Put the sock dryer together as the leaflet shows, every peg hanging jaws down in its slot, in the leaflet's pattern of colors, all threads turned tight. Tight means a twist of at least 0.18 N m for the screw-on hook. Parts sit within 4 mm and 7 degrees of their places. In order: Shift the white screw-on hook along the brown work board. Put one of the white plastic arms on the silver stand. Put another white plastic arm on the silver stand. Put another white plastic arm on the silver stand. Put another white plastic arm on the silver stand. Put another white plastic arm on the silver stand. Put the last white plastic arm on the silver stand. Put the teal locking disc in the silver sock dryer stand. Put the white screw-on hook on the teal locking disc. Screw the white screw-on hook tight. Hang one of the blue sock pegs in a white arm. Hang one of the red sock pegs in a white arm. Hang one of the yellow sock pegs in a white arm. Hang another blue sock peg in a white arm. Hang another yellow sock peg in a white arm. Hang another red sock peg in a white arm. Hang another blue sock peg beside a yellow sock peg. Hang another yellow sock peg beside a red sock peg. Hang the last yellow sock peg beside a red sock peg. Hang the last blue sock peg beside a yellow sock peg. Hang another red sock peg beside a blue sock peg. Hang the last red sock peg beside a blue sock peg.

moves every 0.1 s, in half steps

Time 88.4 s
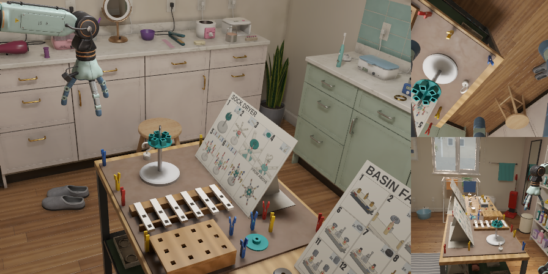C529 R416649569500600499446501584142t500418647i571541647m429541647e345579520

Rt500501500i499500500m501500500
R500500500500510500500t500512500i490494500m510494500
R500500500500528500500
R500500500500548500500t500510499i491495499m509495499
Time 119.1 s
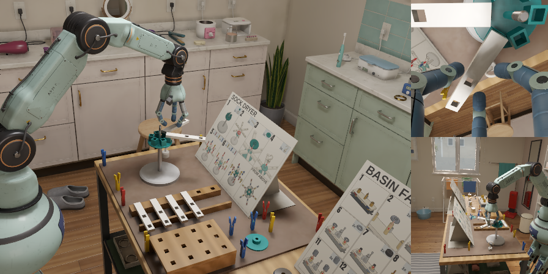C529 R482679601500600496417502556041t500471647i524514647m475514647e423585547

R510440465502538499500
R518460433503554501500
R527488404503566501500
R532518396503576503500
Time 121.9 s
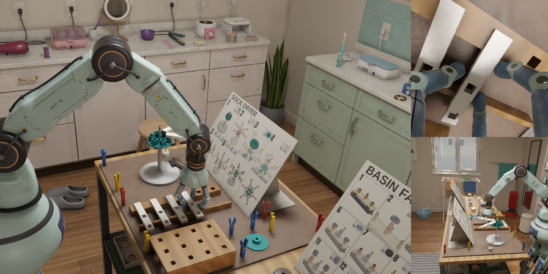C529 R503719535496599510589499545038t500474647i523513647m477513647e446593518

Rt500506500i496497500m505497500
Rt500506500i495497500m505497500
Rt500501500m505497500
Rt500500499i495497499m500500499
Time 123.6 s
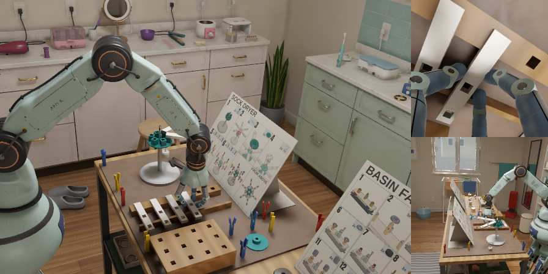C529 R503719535496599510589499545025t500473647i509508649m480512646e446593518

Rt500507498i492492494m505497498
hold
hold
R500478500
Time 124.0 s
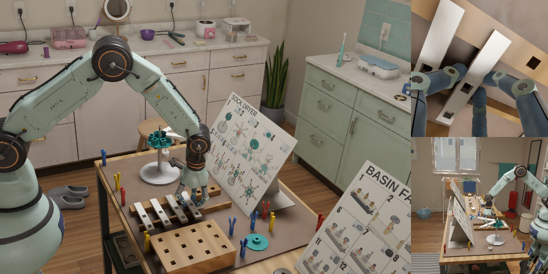C529 R503718535496599510589500545020t500474647i507508647m484509645e446593518

R500454500500496500500
R493432510501478497500
R487418524500456496500
R474416545501434493500
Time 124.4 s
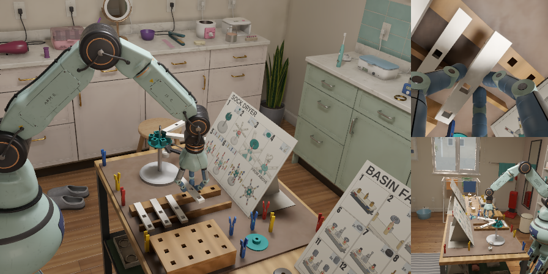C529 R501702538497600509576497565020t500474647i506508647m485509644e439585518

R464422562500418491500
R461430570500412491500
R460438571500412491500
R460444571500412491500
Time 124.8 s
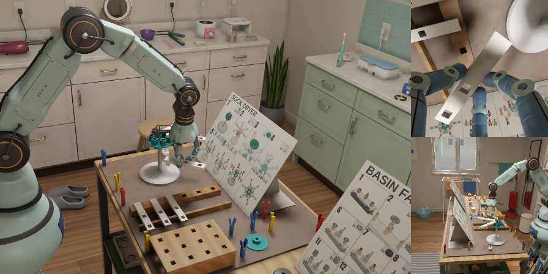C529 R492687554498600507519493598020t500474647i506508647m485509644e427577522

R459446569501410493500
R462448566499410494500
R462450566499412492500
R461452568499412494500
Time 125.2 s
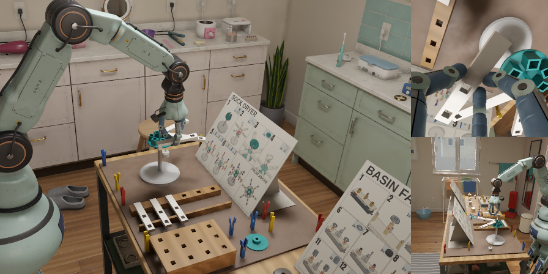C529 R483676568500600506453495588020t500474647i506508647m485509644e418572526

R459452569499410494500
R458454567499410494500
R456454568498412495500
R453456571498412495500
